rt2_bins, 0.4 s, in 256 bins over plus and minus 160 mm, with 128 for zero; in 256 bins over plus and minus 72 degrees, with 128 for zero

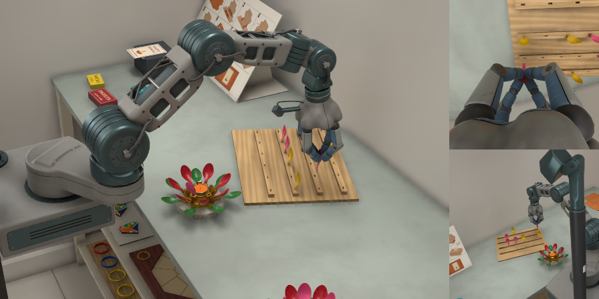R 668 -154 127, 11 -4 -99, 94 33 10, 8, tips 0 -13 156, 14 0 156, 0 14 156, -15 0 156. Base. Camera -285 -1374 1085, 42 74 -53, 88 -48 1

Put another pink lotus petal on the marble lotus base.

0 55 139 140 137 135 100 255 128 129 127 127 128 127 128 126 128 130 128 127 128 128 128
